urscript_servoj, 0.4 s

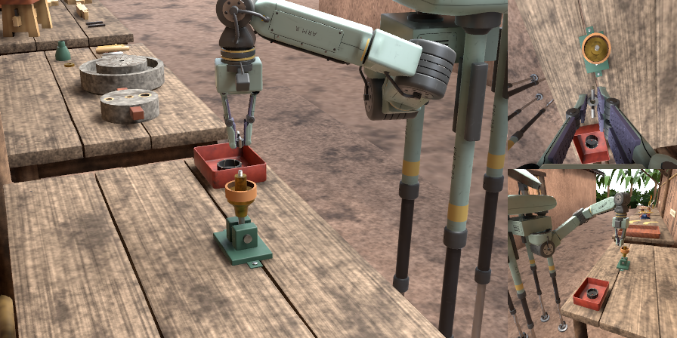R joints -84 112 70 94 65 107 -104, 627 247 198, 0 -1 -100, 100 -7 0, 16. Torso joints 559. Base. Camera 845 1553 666, -17 -91 -38, -98 19 -2
servoj([-1.4661, 1.9597, 1.2201, 1.6432, 1.1317, 1.8599, -1.8116])
rq_move(221)
set_torso([0.559])
set_base([0.000, 0.000, 0.0000])

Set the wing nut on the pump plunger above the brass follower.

servoj([-1.4578, 1.9403, 1.2805, 1.4566, 1.2182, 1.8744, -1.6350])
rq_move(231)
set_base([0.000, 0.000, -0.0001])
